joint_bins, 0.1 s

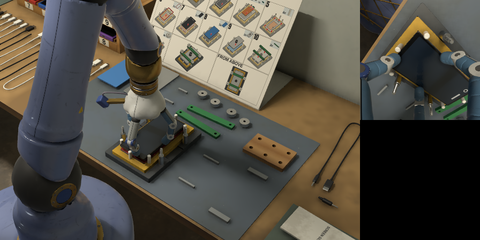R joints 10 15 24 132 -10 35 8, 376 71 52, -1 0 -100, 97 23 -1, 72, tips 0 -42 146, 39 21 146, -40 22 147. Torso joints 474. Base. Camera -268 -530 865, 60 47 -65, 63 -78 2

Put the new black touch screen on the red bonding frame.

127 130 127 128 126 126 130 102 128 128 128 128 128 128 128 128 128 128 128 128 128
